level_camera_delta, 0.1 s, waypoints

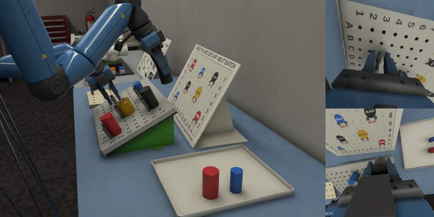R -4 224 936, 43 90 12, 28 0 -96, 40. L -204 378 1113, 40 91 12, 87 -42 25, 27. Base. Camera 474, -1 36 93, 100 4 0

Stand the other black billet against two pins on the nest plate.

R479497520500500500490 L487479503499500502500 B500500500
